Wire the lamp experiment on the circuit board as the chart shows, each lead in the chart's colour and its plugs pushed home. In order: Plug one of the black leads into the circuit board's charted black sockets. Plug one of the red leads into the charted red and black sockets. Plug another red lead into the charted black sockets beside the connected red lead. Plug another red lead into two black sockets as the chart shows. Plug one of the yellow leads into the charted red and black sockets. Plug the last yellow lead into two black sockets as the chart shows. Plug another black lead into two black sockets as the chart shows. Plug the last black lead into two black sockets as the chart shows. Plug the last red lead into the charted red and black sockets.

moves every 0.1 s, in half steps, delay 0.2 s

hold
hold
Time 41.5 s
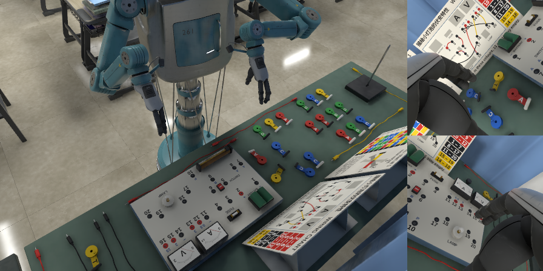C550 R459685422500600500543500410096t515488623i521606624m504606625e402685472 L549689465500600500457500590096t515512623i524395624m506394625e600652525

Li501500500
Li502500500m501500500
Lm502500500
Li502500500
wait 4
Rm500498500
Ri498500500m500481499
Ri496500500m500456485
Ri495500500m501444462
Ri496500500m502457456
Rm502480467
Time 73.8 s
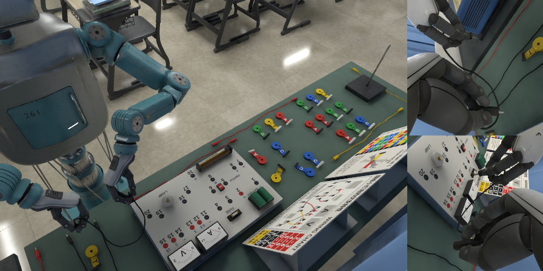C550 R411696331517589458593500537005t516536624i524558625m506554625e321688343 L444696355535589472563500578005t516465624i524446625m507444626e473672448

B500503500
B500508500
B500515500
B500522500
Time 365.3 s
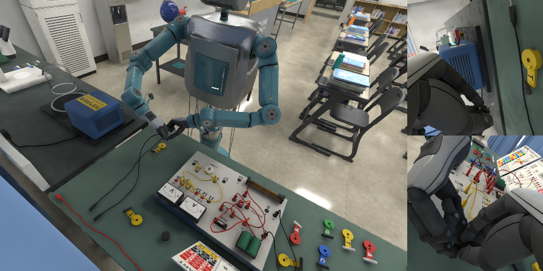C543 R466660421526597501570483430005t515536624i524555625m506557625e429609505 L469664424435558451560500420006t516468624i516439626m506456567e585629431

Lm500500505
Rt500509497 Lm500500504
Ri499495498 Lm500500502
Rt500510497 Lm500500502
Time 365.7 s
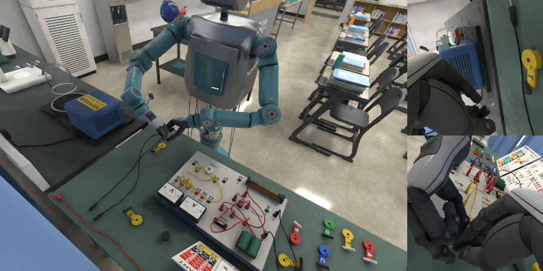C543 R466660421526597501569483430005t515536624i524555625m506557625e429609505 L469664424435558451560500420017t515476624i515431626m506457572e585629431

hold
hold
L502498502
L504498502
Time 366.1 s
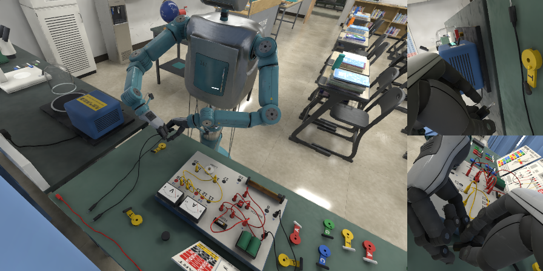C543 R466660421526597501569483430005t515536624i524554625m507557625e429609505 L469664424435558451560500420017t515476624i515431626m507457574e585629431

L508494504
R502498502 L516488507
R504486504496498506500 L536480502504494498500
R506470506493496514500 L556476493508486494500
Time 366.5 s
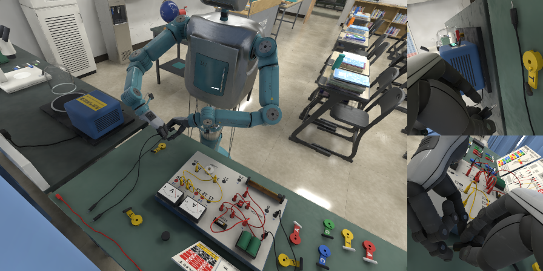C543 R466660421526597501569483430005t515536624i524554625m507557625e429609505 L471663425435558451560500420017t515476624i515431626m507457574e586629431

R511442511489494527500 L575476474515478491500
R517420519484492539500 L585480454519472487500
R524408529482490541500e461426512 L573482452519472487500
R530410540484492537500e467426510 L552482461515474489500
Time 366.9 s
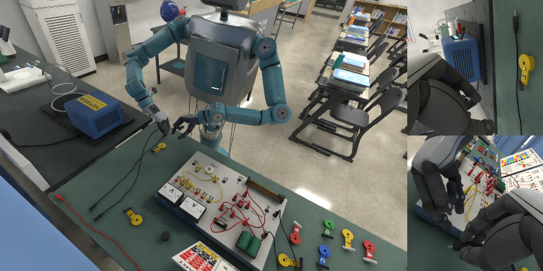C543 R467651423511599495574489434005t515536624i524554625m507557625e424605507 L485658421444565448569503428017t515476624i515431626m507457574e596628432

R537416554487494527500 L525484475510480493500
R546422569487498517500 L505484488508488494500
R550426575489500511500 L490482493506490496500
R552430577490500507500 L486484495504490496500
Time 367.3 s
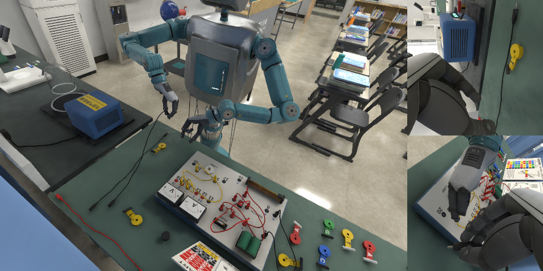C543 R473632433486598483579500438005t515536624i524554625m507557625e417590510 L495655414458574447581504441017t515476624i515431626m507457574e604624431

R550434573490498507500 L488484495504492496500
R547440567492498508500 L488484497506492496500
R535456550496500506500 L488484497506490496500
R521472527498500504500 L486482495506490496500
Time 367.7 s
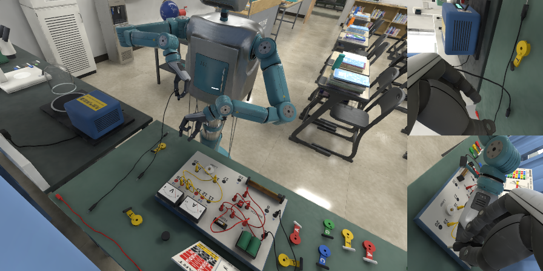C543 R484617448480594474579500438005t515536624i524554625m507557625e414582514 L492651413463577448585504447017t515476624i515431626m507457574e600625430

R496480492498500502500 L486484495506492496500
R474482459498500502500 L488484497504492496500
R454478423498500502500e502486496 L488484495504492494500
R439470399496500504500 L488484495506492494500
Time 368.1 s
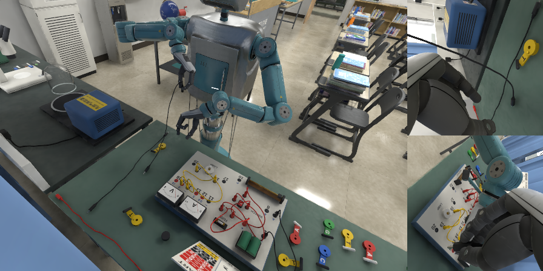C543 R486611451477593471579500438005t515536624i524554625m507557625e414577512 L490648412469580449588504453017t515476624i515431626m507457574e595625429

R430466386494500506500 L488486495506490496500
R430464386492498506500 L488486497506490496500
R434464390492500504500 L488484497504492496500
R437462399494500504500 L488482497504492496500
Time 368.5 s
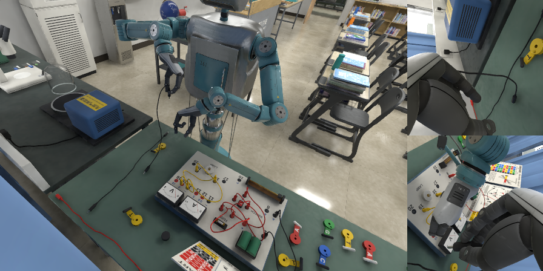C543 R472604429474591469579501438005t515536624i524554625m507557625e416574509 L487645412475583451591503459017t515476624i515431626m507457574e589624427

R456456428496500504500 L488484495506490496500
R478450461496500504500 L488484495506490496500
R493444486e512464493 L488484497504492496500
R496440496 L488484497504492496500
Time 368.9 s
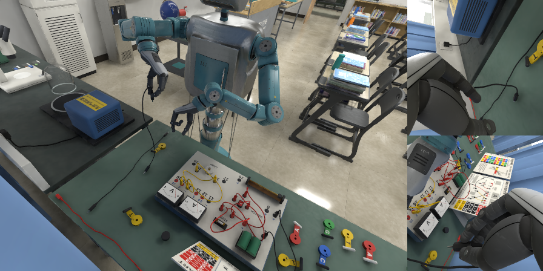C543 R461595410473590466579500438005t515536624i524554625m507557625e423571501 L485641411481586453594502466017t515476624i515431626m507457574e584623426

R500438498 L488484495506492496500
R500434500 L488486495506492496500
R500412500 L492490498504494498500
R502396500 L496494500
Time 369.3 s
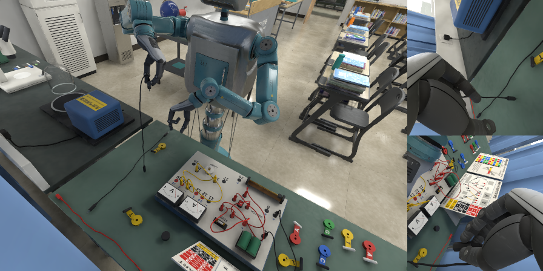C543 R460582409472589465579500438005t515536624i524554625m507557625e426564500 L483638410486589456596500472017t515476624i515431626m507457574e578621425

R502408500 L498496500500498500500
R500434500
R498466500
hold
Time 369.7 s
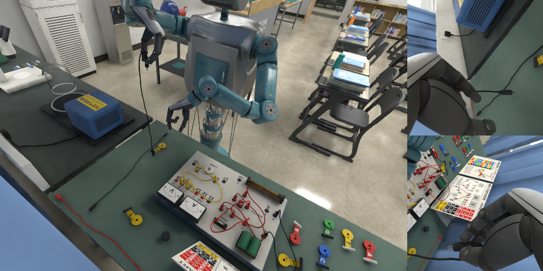C543 R460563409472589465579500439005t515536624i524554625m507557625e432554497 L482636410488589456597500474017t515476624i515431626m507457574e576621424

R500500500
hold
hold
hold
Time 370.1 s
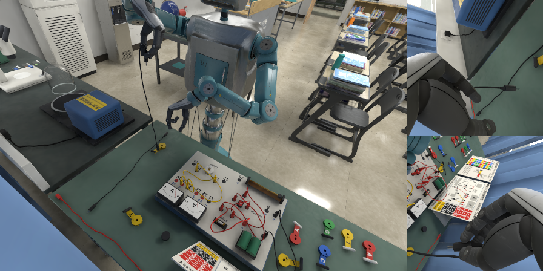C543 R460560409472589465579500438005t515536624i524554625m507557625e433551497 L482636410488589456597500474017t515476624i515431626m507457574e575621424

Lt500501500i500498500m500500501
Lt500509502i500488502m499499513
Lt500522502i504475501m498484537
Lt500531499i504473499m498456547
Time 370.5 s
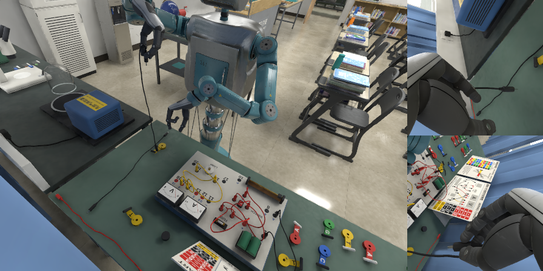C543 R460560409472589465579500438005t515536624i524554625m507557625e433551497 L482636410488589456597500474018t515476624i515430626m507457575e575621424

Lt500528497i508476497m499445538
Li506485497m502456516
Lm502473502
Lm502487499
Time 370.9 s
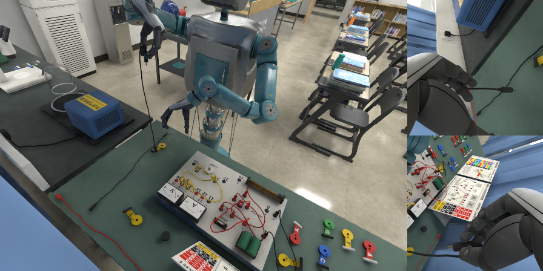C543 R460560409472589465579500438005t515536624i524554625m507557625e433551497 L482637410488589456597500474087t515508624i521399625m504412625e575621424

hold
hold
hold
hold
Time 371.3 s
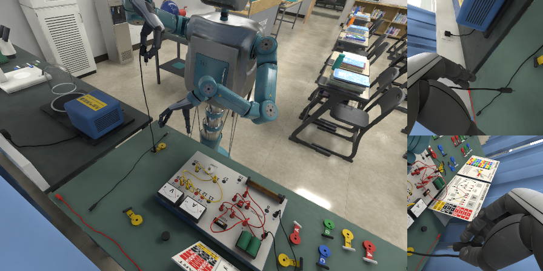C543 R460560409472589465579500438005t515536624i524554625m507557625e433551497 L482637410488589456597500474096t515512623i524394624m507394625e575621424

hold
hold
hold
hold
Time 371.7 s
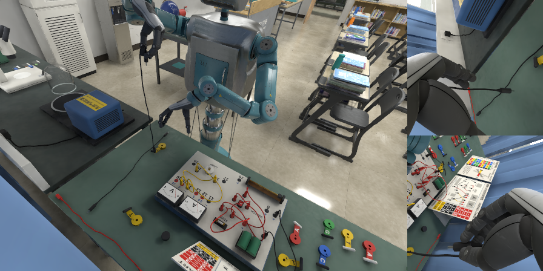C543 R460560409472589465579500438005t515536624i524554625m507557625e433551497 L482637410488589456597500474096t515512623i524394624m507394625e575621424

Rt502510497i498496499m500494497
hold
hold
hold
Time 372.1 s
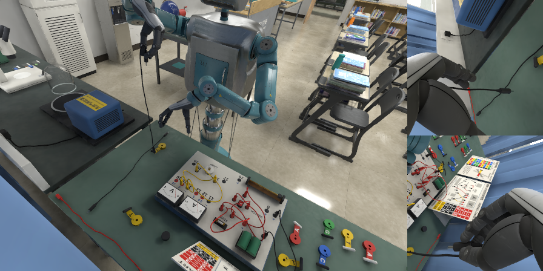C543 R460560409472589465579500438005t515536624i524555625m507557625e433551497 L482637410488589456597500474096t515512623i524394624m507394625e575621424

hold
hold
hold
L492510502500502500500t500491501i500504501m500504500
L480520503500504500500t500486501i500510501m500510500
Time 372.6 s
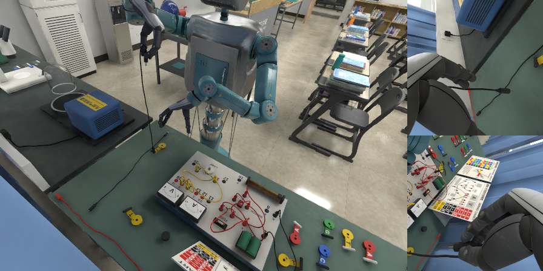C543 R460560409472589465579500438005t516536624i524555626m507556625e433551497 L482637410488589456597500474096t515512623i524394624m507394625e575621424

Rt500510497m499495498 L462538508500508500500t500484501i500513501m500512500
L445554511500510500500t500487500m500512500
L433564510500512500500t500487500i500509499m500512500
L429568508500514500500t500486500i500510499m500512500
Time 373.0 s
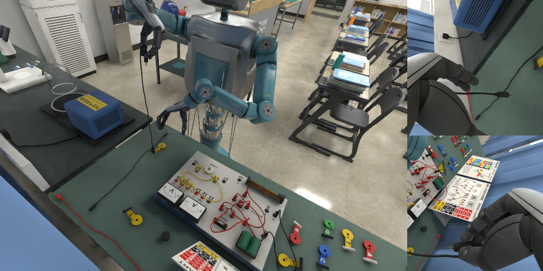C543 R460560409472589465579500438005t516536624i524555626m507556625e433551497 L477641411487589457596500471081t515500624i523404626m507402625e572622426

L438562499500512500500t500485500i500511500m500512500
L451554485500508502500t500488500i500512500m500512500
L467542474t500491500i500512500m500512500
L480530471t500499500i500512500m500511500
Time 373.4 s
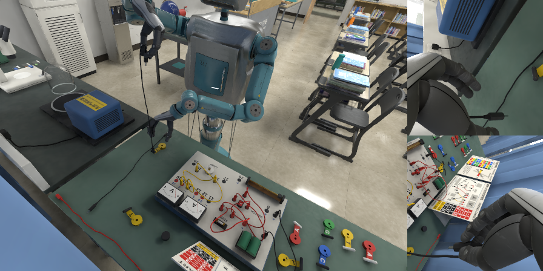C543 R460560409472589465579500438005t516536624i524555626m506556625e433551497 L463655412484589458593499462052t515484624i523416625m507417625e562624430

L487518475t500499500i500505500m500505500
L493510484t500498500i500504500m500504500
Rt499510497 L496504492i500501500m500501500
Lt500499500i500502500m500502500
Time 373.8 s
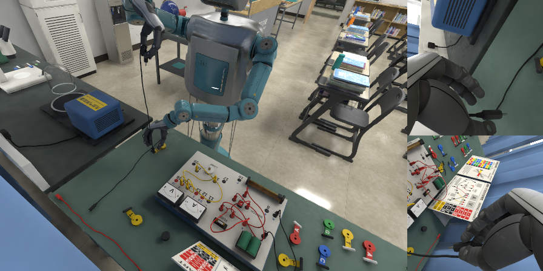C543 R460560409472589465579500438005t516536624i524555626m506556625e433551497 L458662406482589459592500461033t515478624i523430625m507430625e556623431

L500500500t500499500
Lt500495499i500503499m500503499
Lt500498500i500501500m500501500
L500506498i500501500m500502500
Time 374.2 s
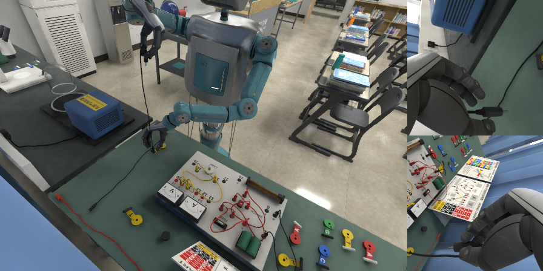C543 R460560409472589465579500438005t515536624i524555626m506557625e433551497 L457663405482589459592500461029t515475624i523431625m506431625e556623431

L500512498t500497501i500503501m500504501
L500512498t500496500i500504500
L502508500t500495500i500505500m500505500
L500504500t500495500i500506500m500506500
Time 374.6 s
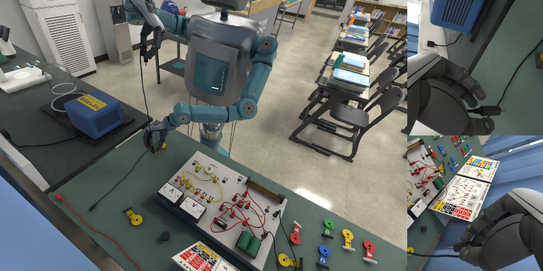C543 R460560409472589465579500438005t515536624i524555626m506557625e433551497 L457664405482589459592500461024t515473624i523433625m506434625e556623431

L500502500t500495500m500506500
Lt500496500i500505500m500505500
Lt500495500i500506500m500506500
Lt500497500i500506500m500503500
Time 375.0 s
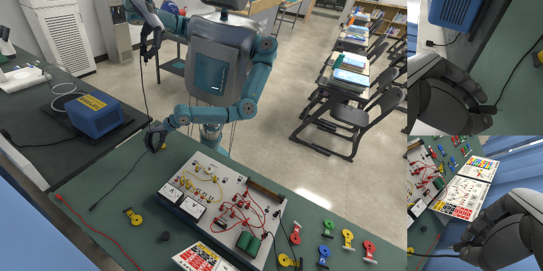C543 R460560409472589465579500438005t515536624i524555626m506557625e433551497 L457665405482589459592500461012t515467625i523439626m506441626e556623432

Lt500500499i500506500m500500499
Lt500495498i500502499m500503498
Lt501490497i499502498m500505498
Lt501489497
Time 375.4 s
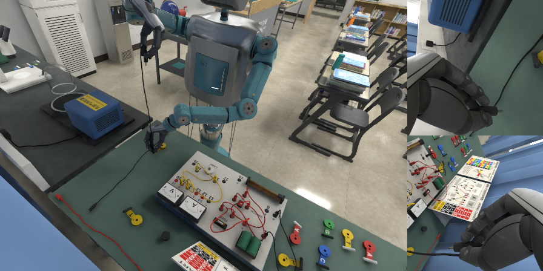C543 R460560409472589465579500438005t515536624i524555626m506557625e433551497 L457665405482589459592500461007t515466625i524444626m507443626e556623432

Li499503499
Lt501492498i499504499m499505498
hold
Li499505498
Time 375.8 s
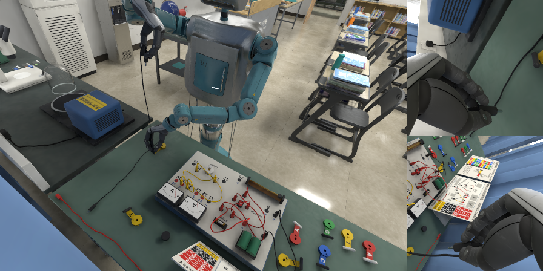C543 R460560409472589465579500438005t515536624i524555626m506557625e433551497 L457665405482589459592500461006t516464624i524443626m507444626e556623432

hold
R500506502 L504494500t500491497
R498518506500502500500 L514486505
R495538514e471518520 L530470510500498500500
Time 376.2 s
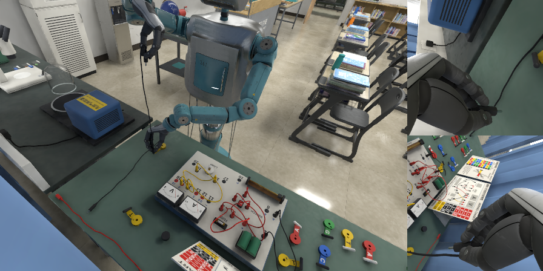C543 R460560409472589465579500438005t515536624i524555626m506557625e433551497 L457665405482589459592500461006t516465625i523444625m506444626e556623432

R493564524500504500500 L549448515500496500500
R490586532500506500500 L565428517500494500500
R488602535500506500500 L575418522500492498500t500489497m500505497
R488610539500508498500 L577416524500492498500i499505498m500506497
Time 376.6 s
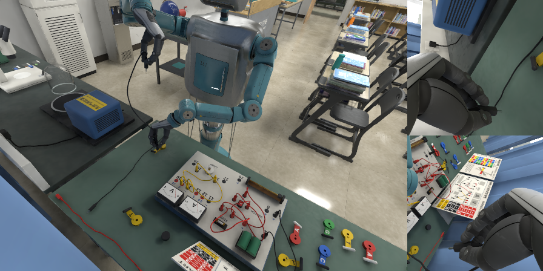C543 R459568412471589465577501437005t515536624i524555626m506557625e428555500 L464659407482589458593501462005t516464624i524444625m506444626e563624429

R488612539500508498500 L571420522500494500500
R488612539500506500500e466552542 L559434517500496500500
R486610539502506500500e470548544 L541456512500496498500
R486610539502506500500 L524476505
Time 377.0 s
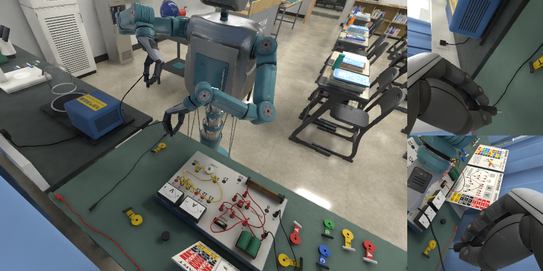C543 R457591420469589466574500432005t515536624i524555626m506557625e417569509 L479641412484589457594501467005t515464625i524444625m507444625e576622425

R486610537502508498500t499509497 L508490502
R488606537500508498500
R490598536500506500500 L500500500
R492580530500504502500
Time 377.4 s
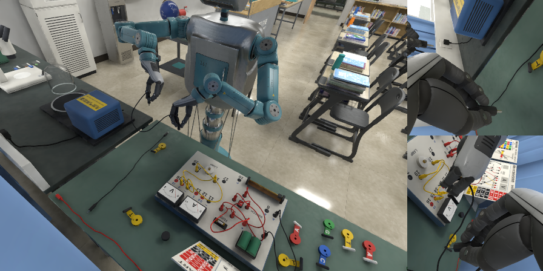C543 R453616429468589469570500429005t515536624i523555626m506557625e411580519 L486634414486589456595500469005t516464625i524444625m507444625e579620424

R493554518500504500500
R495530510
hold
hold
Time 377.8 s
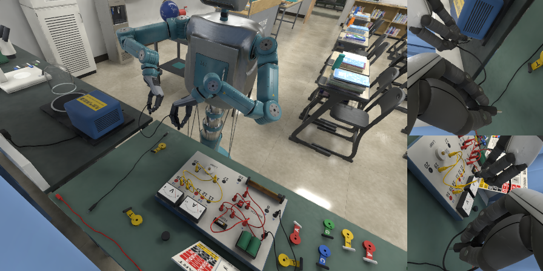C543 R452633435466589470567500426005t514536624i523554626m506557625e409590525 L486634414486589457595500469005t515464625i524444625m507444625e579620423

R500500500
hold
hold
B500502500
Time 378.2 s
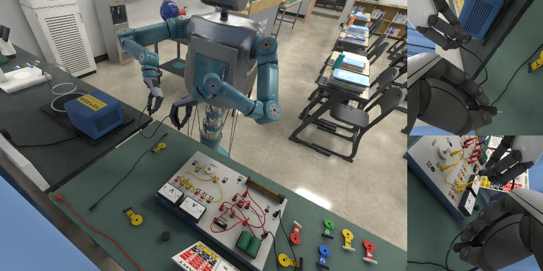C543 R451634436467589470567500426005t514536624i523554626m506557625e409591526 L486634414486589457595500469005t515464625i524444625m507444625e579620423

B501509500
B501522500
B502535500
B503547500
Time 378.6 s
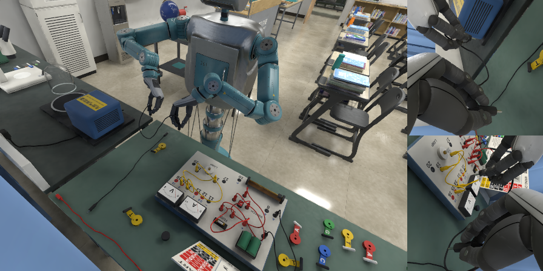C543 R452634435467589470567500426005t514536624i523554626m506557625e411591525 L486634413486589456595500469005t516464625i524444625m507444625e580620422

B504554499
B504557499
B503556499
B503552500
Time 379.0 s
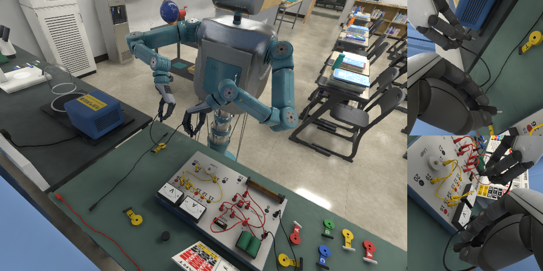C543 R468634423467589470567500426005t514536624i523554626m506557625e426591513 L502634401486589456595500469005t516464625i524444625m507444625e596620411

B503543500
B502531500
B501518500
hold
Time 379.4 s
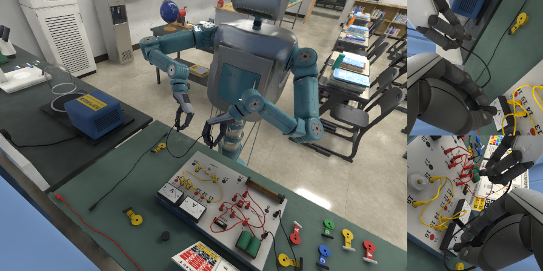C543 R487634409466589470567500426005t514536624i523554626m506557625e445591500 L522634387486589457595500469005t516464625i524444625m507444625e615620397

hold
hold
hold
hold
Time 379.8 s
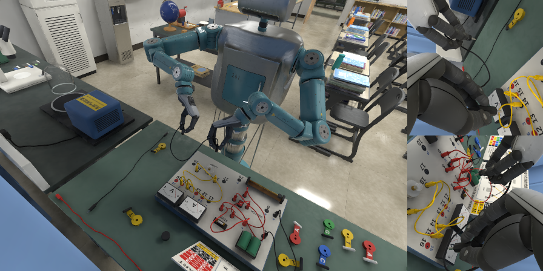C543 R491634407466589470567500425005t514536624i523554626m506557625e449591497 L525634384486589457595500469005t516464625i524444625m507444625e618620394

hold
hold
hold
hold
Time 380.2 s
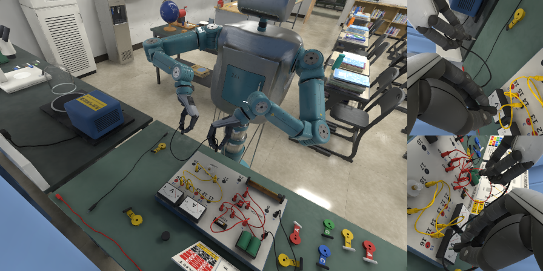C543 R490634407466589470567500426005t514536624i523554626m506557625e449591497 L525634385486589457595500469005t516464625i524444625m507444625e618620394

hold
hold
R501504490 L499510490
R501510476 L497522476502500500500
R503522452 L494540454504500500500
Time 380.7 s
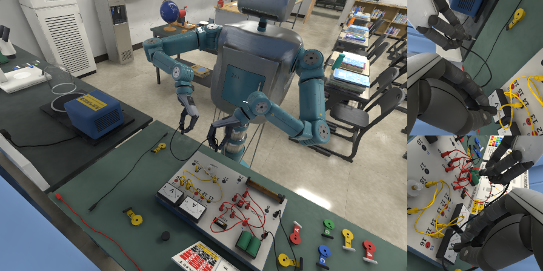C543 R490634407466589470567500425005t514536624i523554626m506557625e449591497 L525634385486589457595500469005t516464625i524444625m507444625e618620394

R502530430 L494556434506500500500
R505538414 L490570419506500502500
R505542406 L491574413506500502500
R503540410 L490576419506500500500
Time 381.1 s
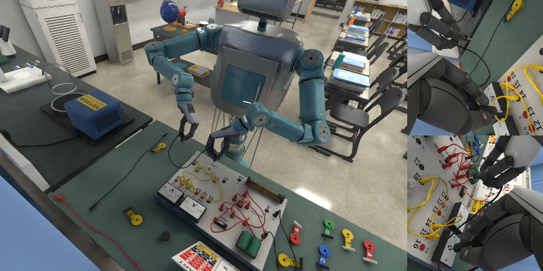C543 R491639397467589470567500425005t514536624i523554626m506557625e452593489 L523643375486590459595501469005t516464625i524444625m507444625e619621395

R502534422 L492574431504500502500
R503524444 L494570454502500502500
R502514466 L495564474
R501506486 L497556488
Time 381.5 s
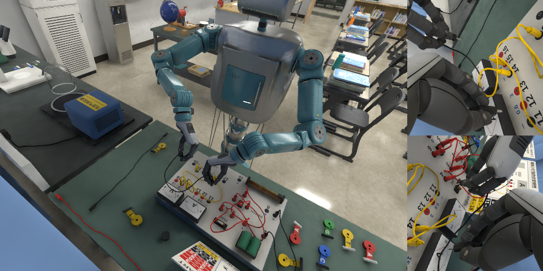C543 R491647378467590471567500425005t514536624i523554626m506557625e463597475 L522659358485592464595503469005t516464625i524444625m507444625e615622395

L498548498
L500534500
L500522502
hold
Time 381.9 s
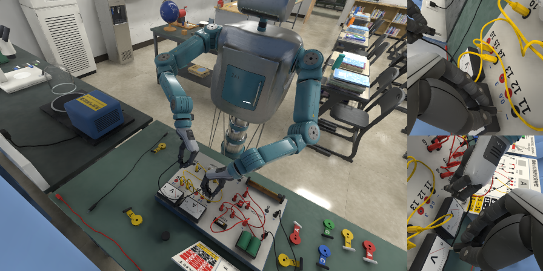C543 R492649374466589470567500425005t514536624i523554626m506557625e466597471 L521672354485592464595503469005t516464625i524444625m507444625e611624398

L500502500
hold
hold
L494502498502500498500t501483494i499507498m499507497
L490504495502500496500t501481493i499508497m499509496
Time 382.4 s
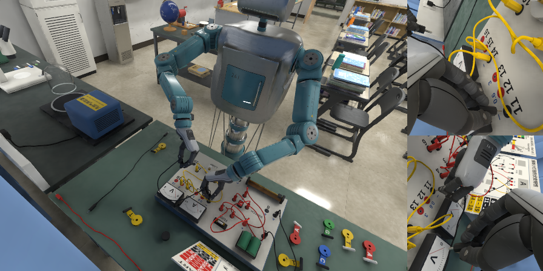C543 R492649374466589470567500425005t514536624i523554625m506557625e466597472 L521675355485592464595503469005t516464625i524444625m507444625e611625399

L490508497t501481493
L494510500i498509497
L500508504i498508497
L505504510
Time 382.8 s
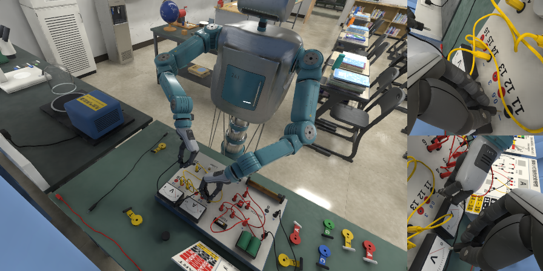C543 R492649374466589470567500425005t514536624i523554626m506557625e466597472 L520676354486593465595502469004t516463624i524445625m506444626e608624398

L509502517
L513502519
L513500521
L515500523502500500500
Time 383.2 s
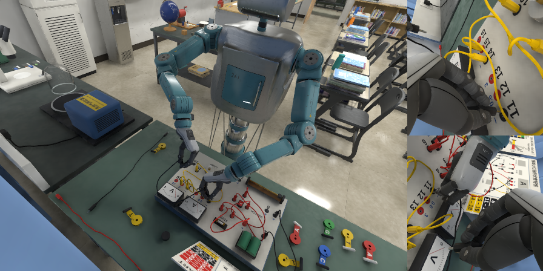C543 R492649374466589470567500425005t514536624i523554626m506557625e466597472 L520677356486592465595502469003t516463624i524445625m506444626e610625399

L515500521
L515500521
L515500519
L511500515
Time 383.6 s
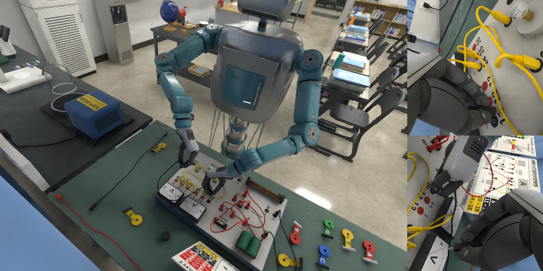C543 R492649374467589470567500426005t514536624i523554626m506557625e466597472 L523677361486593465595502469003t516463624i524445625m506444626e615627400

L506500508
L502500504
hold
L500500500
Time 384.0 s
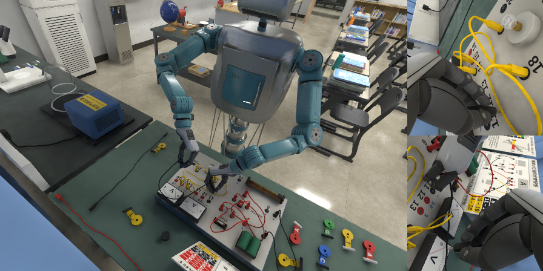C543 R492649374466589470567500425005t514536624i523554625m506557625e466597472 L526677364486593465595502469003t516463624i524445625m506444626e619628401

L498500496t501480493i497509497m499510495
L489498473500500504500t501480492m499511495
L480494455499500510500i497509496
L480496457499500510500i498510496
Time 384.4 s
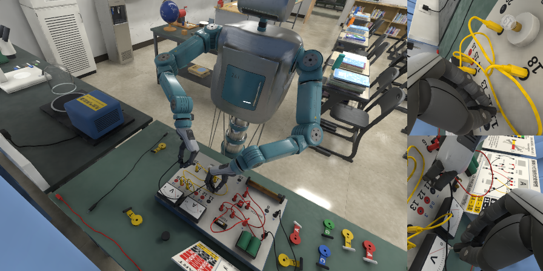C543 R492649374466589470567500425005t514536624i523554626m506557625e466597472 L526677364486593465595502469003t515463624i524445625m506444626e618628401

L486500471500500508500
L493504486
L498508494
L502520498
